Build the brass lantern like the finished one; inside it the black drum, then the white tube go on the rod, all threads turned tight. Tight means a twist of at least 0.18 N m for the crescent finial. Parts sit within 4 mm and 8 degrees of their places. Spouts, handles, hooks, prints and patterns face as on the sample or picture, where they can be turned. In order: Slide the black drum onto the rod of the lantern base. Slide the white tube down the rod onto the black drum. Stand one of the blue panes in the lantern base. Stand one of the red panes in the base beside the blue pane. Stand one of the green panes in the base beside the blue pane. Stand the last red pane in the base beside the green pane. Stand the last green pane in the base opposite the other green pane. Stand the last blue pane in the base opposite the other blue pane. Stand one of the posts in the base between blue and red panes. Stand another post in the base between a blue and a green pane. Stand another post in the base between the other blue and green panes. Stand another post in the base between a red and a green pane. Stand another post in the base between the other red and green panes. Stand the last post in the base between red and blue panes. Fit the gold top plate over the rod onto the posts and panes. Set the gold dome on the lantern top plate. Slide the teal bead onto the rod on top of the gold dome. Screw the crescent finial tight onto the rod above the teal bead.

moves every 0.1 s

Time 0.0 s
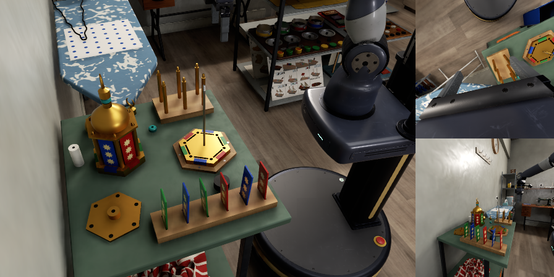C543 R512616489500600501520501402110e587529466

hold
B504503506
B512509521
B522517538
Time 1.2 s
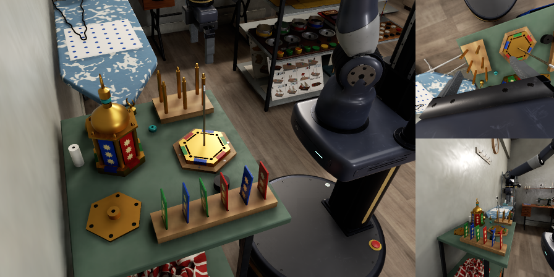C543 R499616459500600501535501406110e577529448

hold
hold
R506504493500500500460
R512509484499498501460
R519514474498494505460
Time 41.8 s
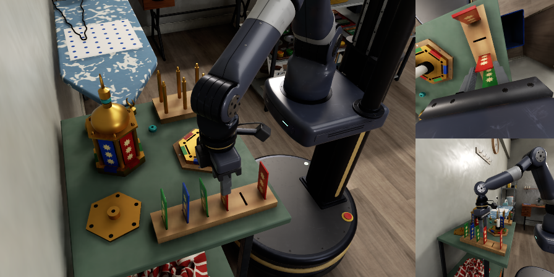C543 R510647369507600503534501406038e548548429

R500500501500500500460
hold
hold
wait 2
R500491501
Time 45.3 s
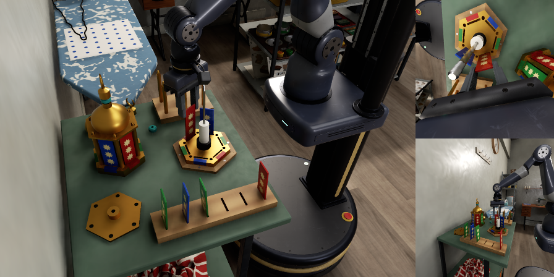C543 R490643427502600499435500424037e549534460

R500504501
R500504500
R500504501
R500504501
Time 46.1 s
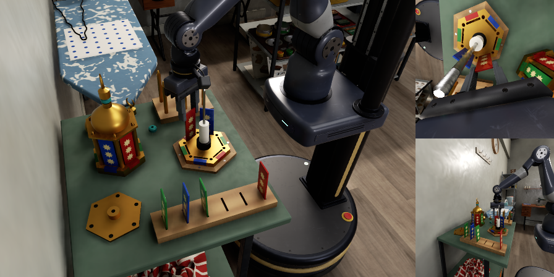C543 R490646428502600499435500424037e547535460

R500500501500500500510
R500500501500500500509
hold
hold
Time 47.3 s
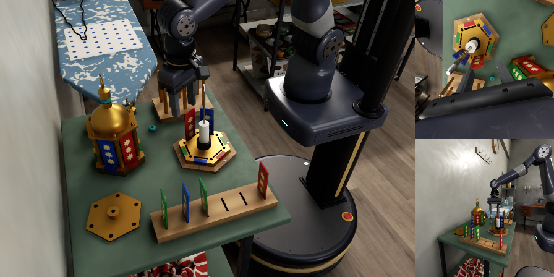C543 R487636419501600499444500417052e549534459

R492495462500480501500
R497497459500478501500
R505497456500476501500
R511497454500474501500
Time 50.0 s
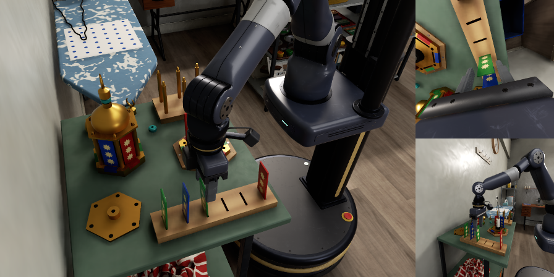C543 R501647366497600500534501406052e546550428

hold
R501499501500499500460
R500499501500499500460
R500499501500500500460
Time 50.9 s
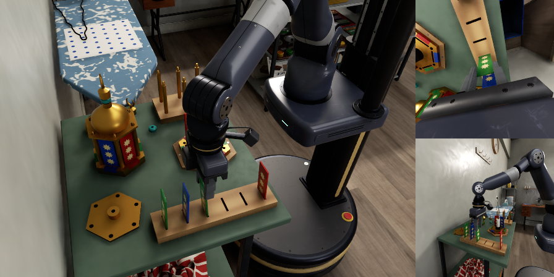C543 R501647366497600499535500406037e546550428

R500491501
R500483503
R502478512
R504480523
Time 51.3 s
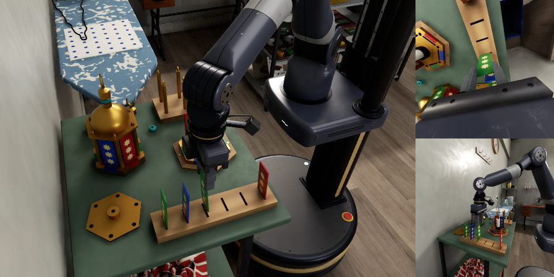C543 R501640369497600499535500406037e548547431

R507482537500501501500
R510485547
R511488552500500501500
R511491553
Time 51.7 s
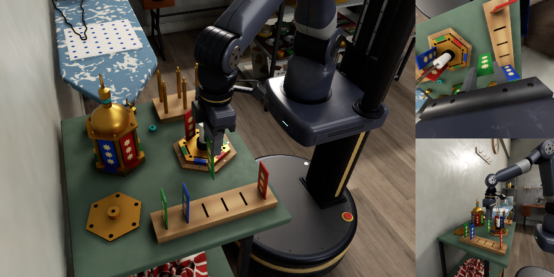C543 R505634389496600498535500406037e554537445

R511492553500500501500
R511493553500500502500
R511496552
R510500548500500501500
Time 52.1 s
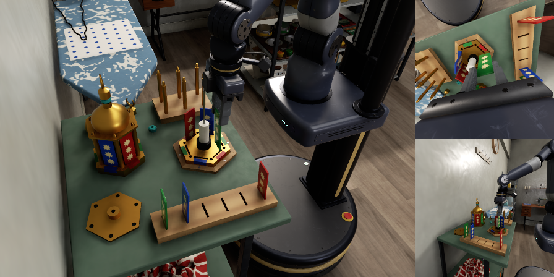C543 R510632411494600498535500406037e564529461

R508505541
R506511532
R504518521
R502521512500500501500
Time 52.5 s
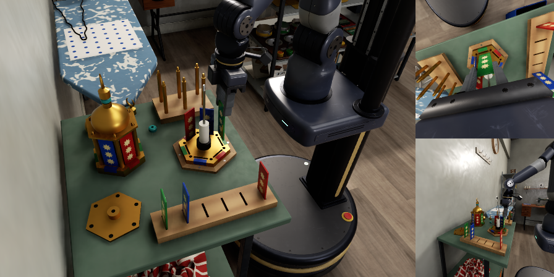C543 R513638423493600498535500406037e568528467

R500515505
R500506501
hold
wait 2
R500501500
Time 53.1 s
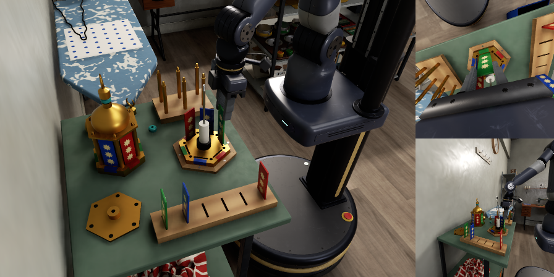C543 R513641424493600498535500406037e566528466

R500502500500499500500
R500503501
R500504501
R500504501
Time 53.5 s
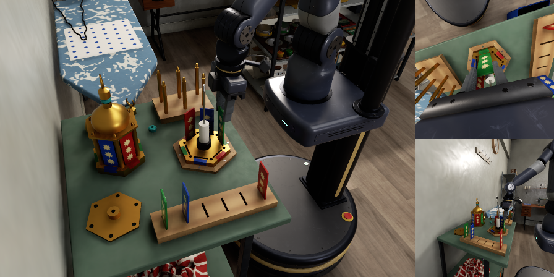C543 R513643424493600498536501407037e566528465

R500504500
R500504500
R500505501
R500505501
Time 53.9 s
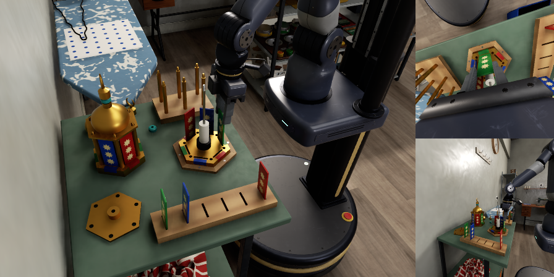C543 R513645423493600498536501407037e564529464

R500504501
R500503500
hold
hold
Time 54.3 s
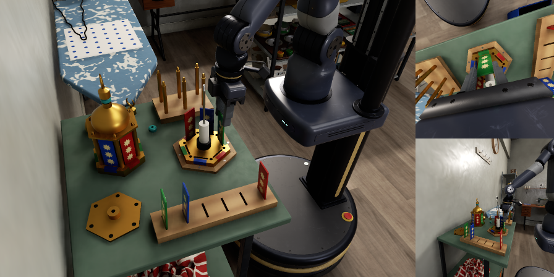C543 R513646423493600498536501407037e563529463

R500500501
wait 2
R500500501500500500510
R500500501500500500509
hold
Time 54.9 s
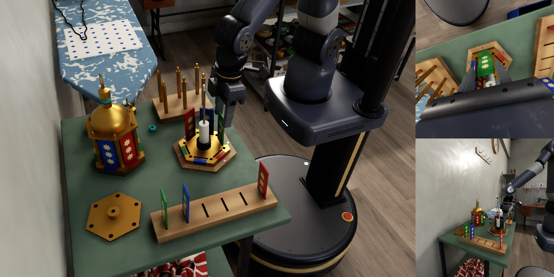C543 R512646424493600498536501407046e563529463

hold
hold
hold
hold
R500490500
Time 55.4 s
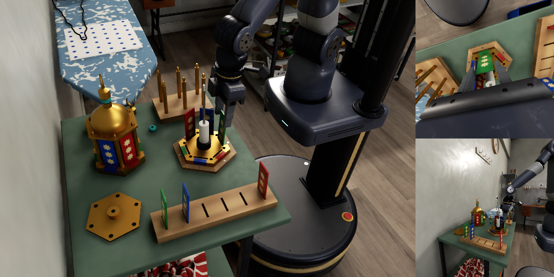C543 R512646424493600498536501407046e563529463

R501481499
R505478492
R509481484500500500506
R515485471501500499500
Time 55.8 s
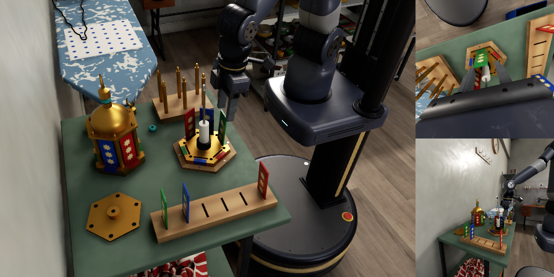C543 R514638420493600498536501407049e568528466

R519489461
R522493456500501498500
R523495456500501498500
R524497454500500498500
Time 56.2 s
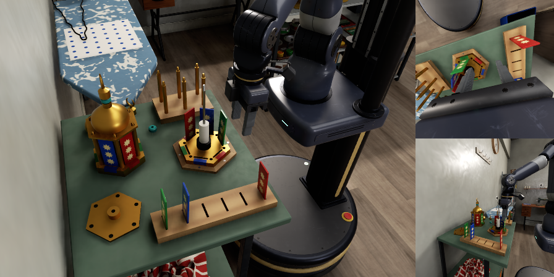C543 R523635402494600499535501406052e568529459

R524499455500500498500
R522502457500500498500
R519505462500500498500
R514510472
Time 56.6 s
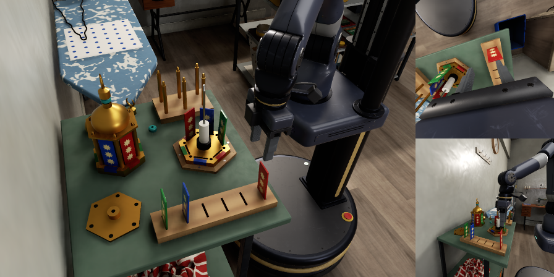C543 R533635383497600500535501406052e566533447

R509513484
R504510494
R500505500
hold
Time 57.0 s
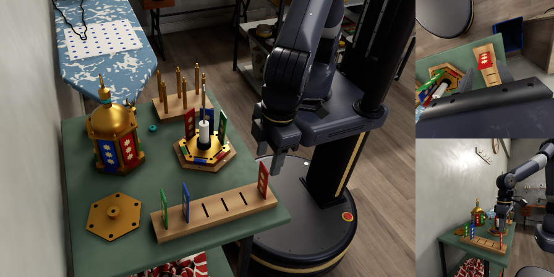C543 R535640378497600500535501406052e566535443

R500500501
hold
hold
hold
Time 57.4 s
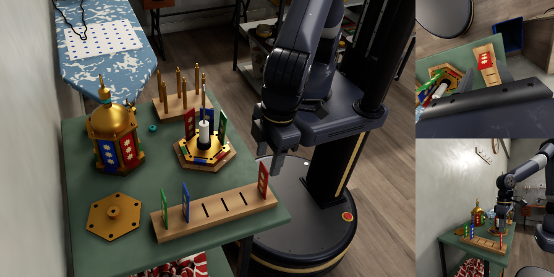C543 R535640378497600500535501406052e565535443

R500507502
R500515502
R500517502
R500512501
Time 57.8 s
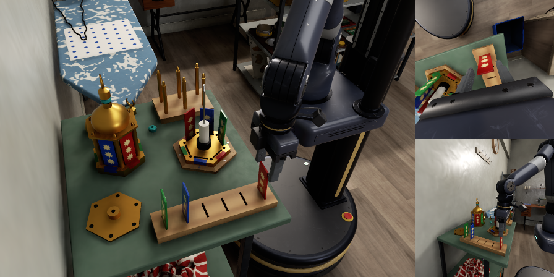C543 R535646378497600500535501406052e564536440

R500507501
hold
hold
R500499501500500500460
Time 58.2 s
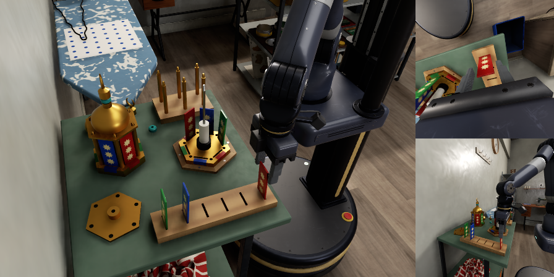C543 R535647378497600500535501406051e564536439

R500499501500500500460
R500499501500500500460
R500499501500500500461
hold
hold
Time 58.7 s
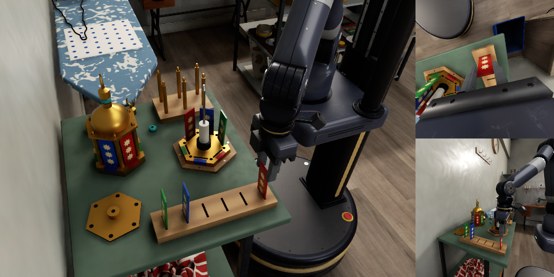C543 R535647378497600500535501406037e564537439

R499490501
R498482503500501500500
R493480509500505500500
R487482516500511500500
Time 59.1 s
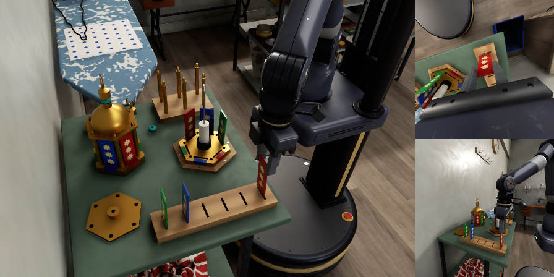C543 R534641380497600500532501405037e565535443

R482485524500520501500
R480490529500527502500
R478494531500532502500
R476495532500534502500
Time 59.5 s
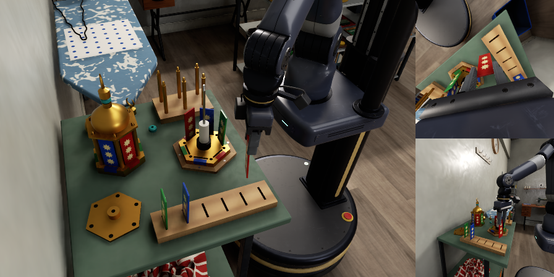C543 R525637391496600501495501400037e565532451

R476497533500533502500
R476498533501533502500
R477501530501530501500
R480504527501525501500
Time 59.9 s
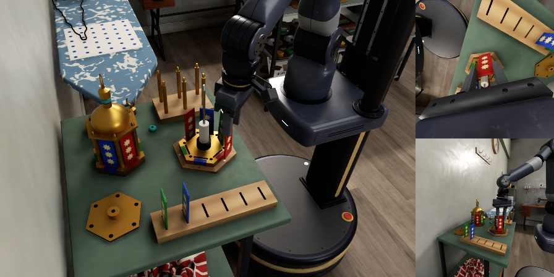C543 R515636404495600504449500414037e563531456

R485510521501516501500
R490513514500508501500
R495511507
R499505503
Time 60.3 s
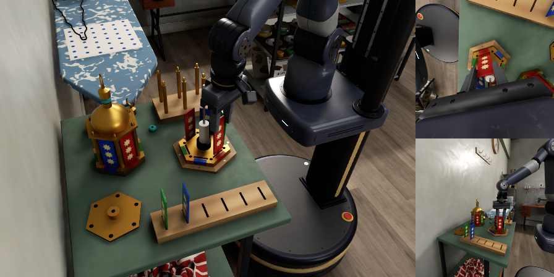C543 R510641411494600505436500423037e560531456

R500502501
hold
hold
hold
R500500500
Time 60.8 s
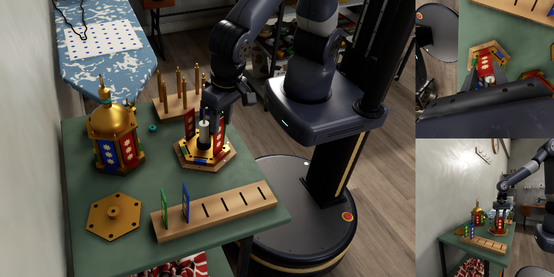C543 R510641411494600505436500423037e560531456

R500501500500500501500
R500503500
R500504501
R500504501
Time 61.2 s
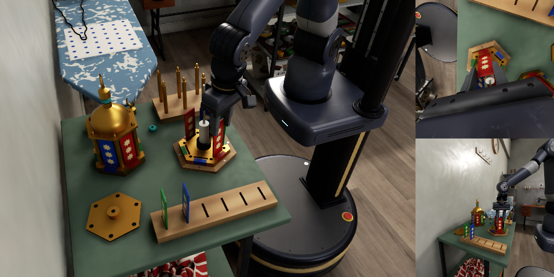C543 R510643410493600505436500423037e560532455

R501504501
R501504501
R500505501
R500505501
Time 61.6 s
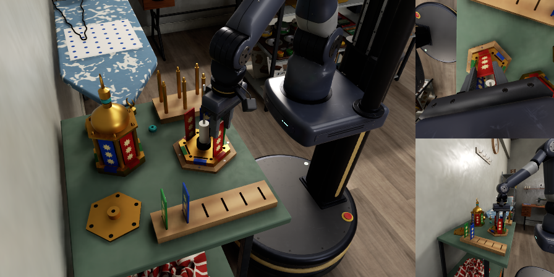C543 R510645411493600505436500423037e559532454

R500504501
R500503501
hold
hold
hold
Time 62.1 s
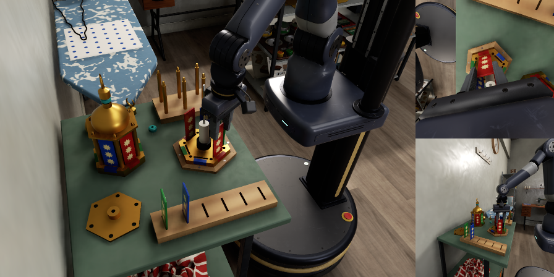C543 R510646411493600505436500423037e558533454

R500499501500500500510
R500499501500500500509
hold
hold
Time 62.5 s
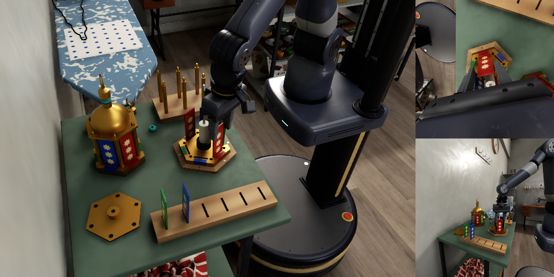C543 R510646411494600505436500423046e558533454

hold
hold
hold
hold
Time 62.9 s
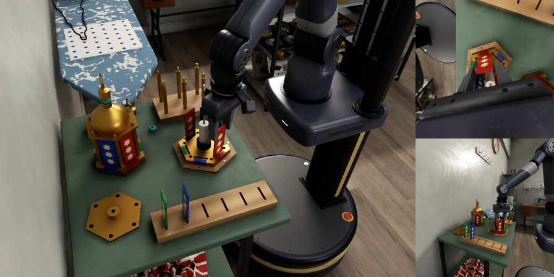C543 R510646411493600505436500423046e558533454

R501490500
R500480499
R495478492500498500500
R489481483500495500506
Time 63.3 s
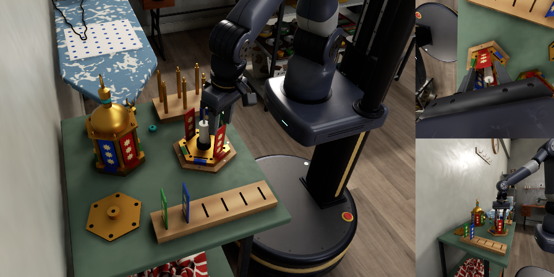C543 R509640409493600505437500422046e560532455

R483486473500487499500
R479490465500479499500
R475494459500473499500
R473495456499471499500
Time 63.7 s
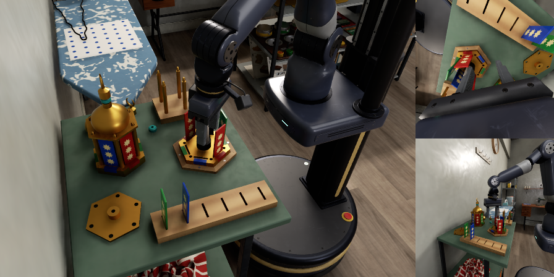C543 R501635394494600504461501408052e554536447

R472496455499470498500
R472497455499469498500
R472498455499469499500
R474499457500471499500
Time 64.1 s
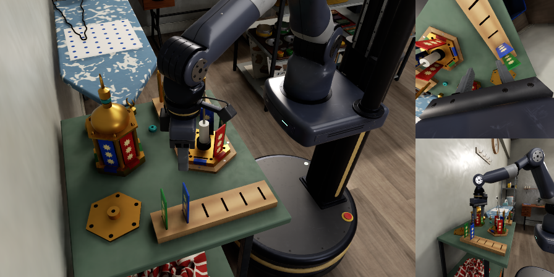C543 R488634375496600501506501400052e543547434

R476501461500475499500
R479505466500481499500
R485509476499489500500
R491513485499495500500
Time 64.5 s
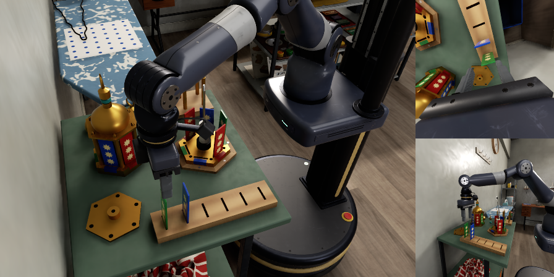C543 R480637360498600501534502406052e535562423

R496509494
R499504499
R500500501
hold
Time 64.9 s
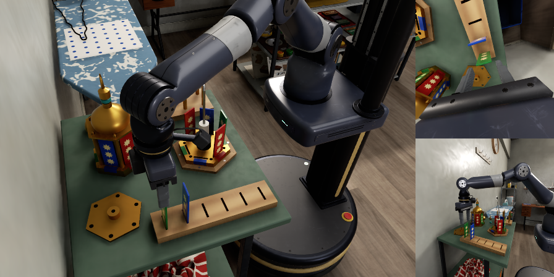C543 R478640358498600500535501406052e533565421

hold
R500507502
R501515502
R501516502
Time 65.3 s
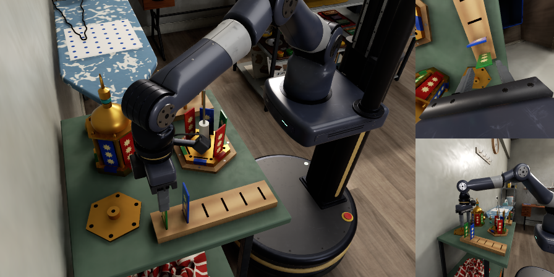C543 R478644358498600500535501406052e533565421

R501512501
R500507501
hold
hold
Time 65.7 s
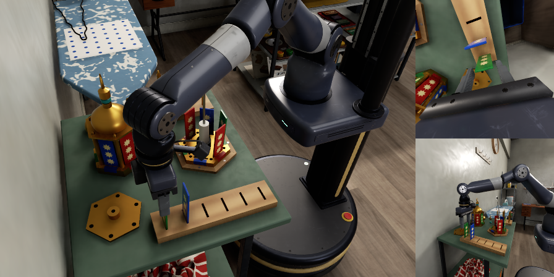C543 R478647358498600500535501406052e532566420

R501498501500500501460
R501498501500500501460
R501499501500500500460
R501499502500500500460
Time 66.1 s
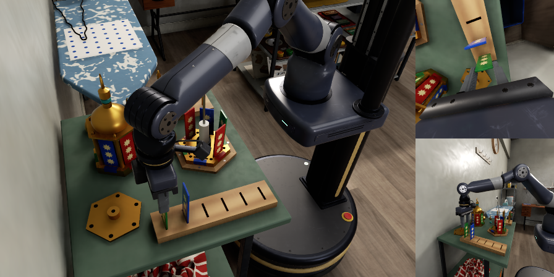C543 R478647358497600500535501406037e533566420

R501500502500500500490
R501500501500500500490
R501500501500500500490
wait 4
R501491502
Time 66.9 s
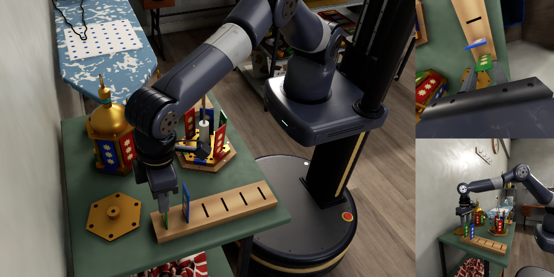C543 R478647358497600500535502406037e533566420

R502483504
R503478512
R504479523500500499500
R506481536
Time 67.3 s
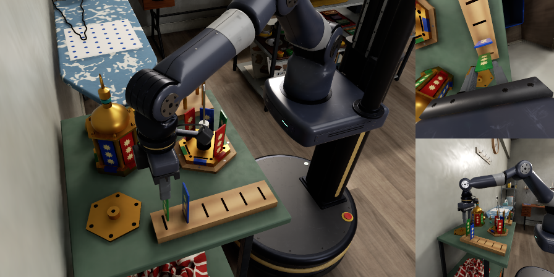C543 R479639363497600500535501406037e535560425

R508485546500500499500
R509488552501500498500
R509490553
R508491553501500498500
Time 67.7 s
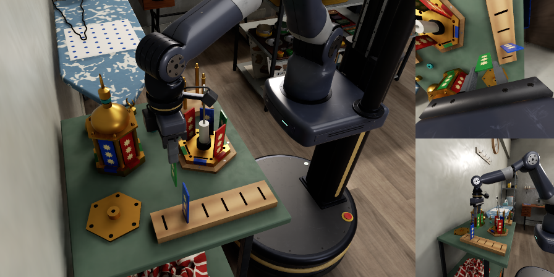C543 R483634383499600501535501406037e540546438

R508492553501501498500
R508496551
R508500548501500499500
R507506540
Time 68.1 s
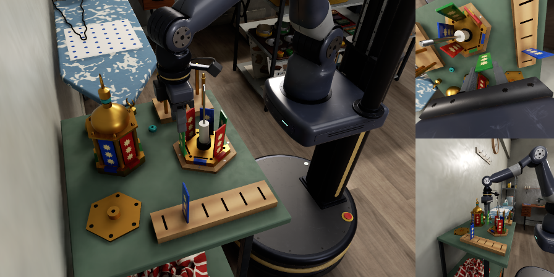C543 R486633405501600501534501406037e546538451

R505511531501500499500
R503517521
R502519511
R501515505
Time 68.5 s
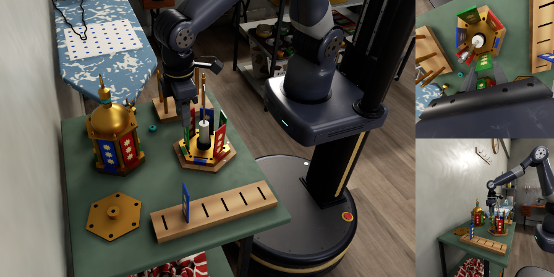C543 R488639414502600502535501406037e546537454

R501507502
hold
hold
hold
R500500500
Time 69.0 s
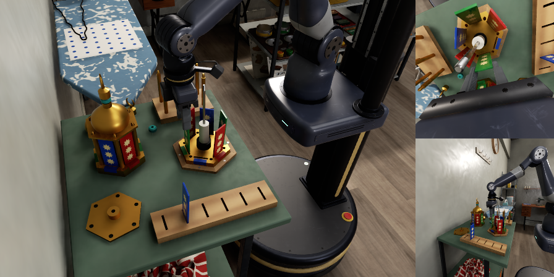C543 R488641415502600502535501406037e545537453

R500502500500499499500
R500503500
R500504501
R500504501
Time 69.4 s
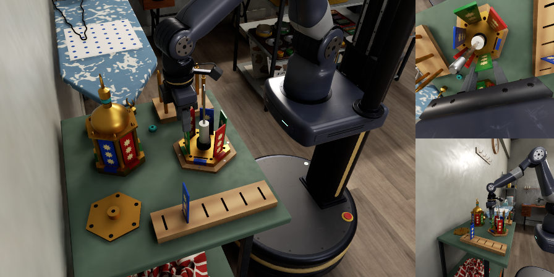C543 R488643415503600502535501406037e544538453

R500504501
R501504501
R501504501
R501504501
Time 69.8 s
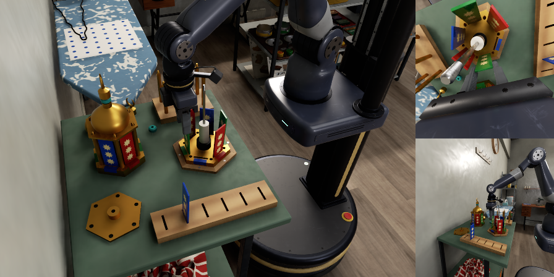C543 R488645415503600502535501406037e543538452

R500504501
R500503501
hold
hold
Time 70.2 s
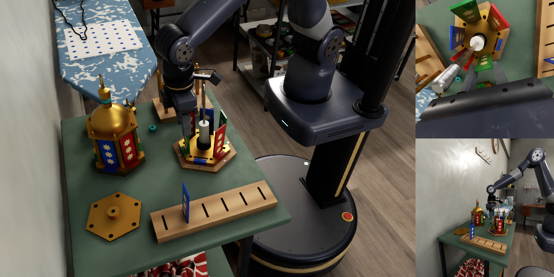C543 R488646415503600502535501406037e543539452

R501500501500500500510
R501500501500500500509
hold
hold
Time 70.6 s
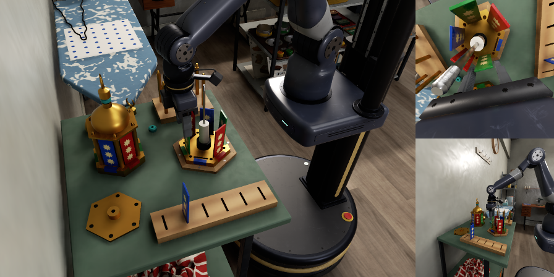C543 R488646415503600502535501406046e543539452

hold
hold
hold
hold
